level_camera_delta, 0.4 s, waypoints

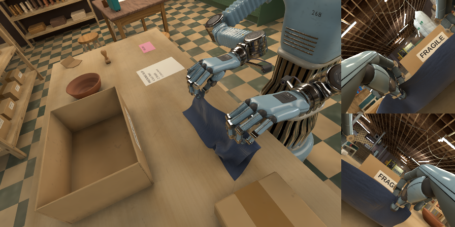R 28 396 446, -45 86 -22, -78 -50 -38, 1, tips 17 79 126, 24 99 127, 6 95 128, -11 91 122, -28 95 106. L 105 395 273, -46 86 -22, 83 50 23, 0, tips 16 -76 127, 25 -91 128, 7 -92 127, -11 -91 123, -28 -93 106. Camera 481, -13 72 68, 98 18 0

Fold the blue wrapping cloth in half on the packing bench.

R543542517500503499499t500506498i500497499m500495499r500500500l500500500 L542542518506491501500t501487495i498506498m499504499r500500500l500499500
